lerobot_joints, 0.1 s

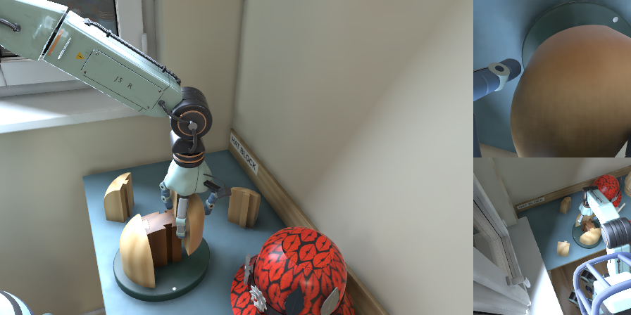R joints 45 7 110 10 55 168, 293 -286 136, 0 0 -100, -79 61 0, 83, tips 0 -43 146, 45 28 146, -44 28 146. Torso joints 159. Base. Camera -171 -589 685, 75 33 -57, 45 -89 9
{"j1.pos": 44.7, "j2.pos": 6.9, "j3.pos": 110.4, "j4.pos": 9.7, "j5.pos": 55.2, "j6.pos": 168.1, "grip.pos": 58, "thumb_x.pos": 0.0, "thumb_y.pos": -42.6, "thumb_z.pos": 145.8, "index_x.pos": 45.1, "index_y.pos": 27.7, "index_z.pos": 146.1, "middle_x.pos": -44.5, "middle_y.pos": 27.8, "middle_z.pos": 146.0, "t1.pos": 159.1, "forward.pos": 0.0, "left.pos": 0.0, "turn_left.pos": 0.0}

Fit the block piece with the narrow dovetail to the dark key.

{"j1.pos": 44.2, "j2.pos": 8.6, "j3.pos": 112.4, "j4.pos": 10.1, "j5.pos": 51.3, "j6.pos": 167.9, "grip.pos": 16, "thumb_x.pos": 0.0, "thumb_y.pos": -20.6, "thumb_z.pos": 140.8, "index_x.pos": 14.1, "index_y.pos": 7.7, "index_z.pos": 139.1, "middle_x.pos": -14.5, "middle_y.pos": 8.8, "middle_z.pos": 139.0, "t1.pos": 159.1, "forward.pos": 0.0, "left.pos": 0.0, "turn_left.pos": 0.0}
